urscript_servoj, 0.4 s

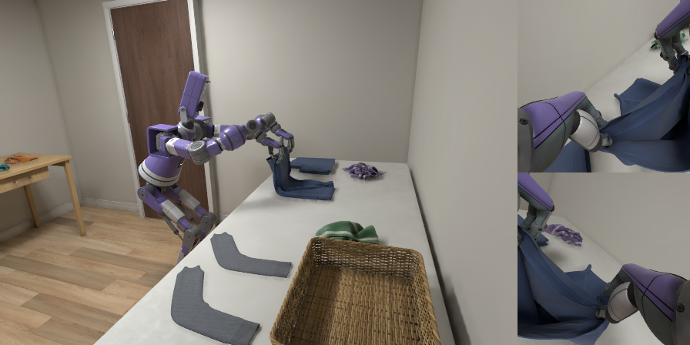R joints 119 28 -64 77 53 -74 36, 714 -108 956, 14 2 -99, 98 15 14, 0, tips 16 36 125, 21 51 126, 6 50 126, -13 47 122. L joints 116 25 -60 76 48 -77 36, 714 94 956, 13 -2 -99, -98 14 -13, 0, tips 15 -35 125, 21 -50 126, 5 -50 126, -13 -47 122. Torso joints 290. Base. Camera 1187 -1627 1393, -34 89 -30, 94 34 -5
servoj([2.0696, 0.4871, -1.1167, 1.3381, 0.9180, -1.2876, 0.6221]) # right
rq_move(255) # right
set_thumb([0.016, 0.036, 0.125]) # right
set_index([0.021, 0.051, 0.126]) # right
set_middle([0.006, 0.050, 0.126]) # right
set_ring([-0.013, 0.047, 0.122]) # right
servoj([2.0310, 0.4290, -1.0392, 1.3251, 0.8463, -1.3455, 0.6196]) # left
rq_move(255) # left
set_thumb([0.015, -0.035, 0.125]) # left
set_index([0.021, -0.050, 0.126]) # left
set_middle([0.005, -0.050, 0.126]) # left
set_ring([-0.013, -0.047, 0.122]) # left
set_torso([0.290])
set_base([0.000, 0.000, 0.0000])

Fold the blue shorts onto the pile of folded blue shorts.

servoj([2.1322, 0.3409, -1.1115, 1.0099, 0.9702, -1.2670, 0.4519]) # right
set_thumb([0.021, 0.079, 0.102]) # right
set_index([0.018, 0.025, 0.112]) # right
set_middle([0.005, 0.037, 0.118]) # right
set_ring([-0.013, 0.048, 0.122]) # right
servoj([2.1033, 0.2913, -1.0373, 0.9974, 0.8882, -1.3075, 0.4637]) # left
set_thumb([0.021, -0.077, 0.102]) # left
set_index([0.018, -0.024, 0.112]) # left
set_middle([0.005, -0.036, 0.118]) # left
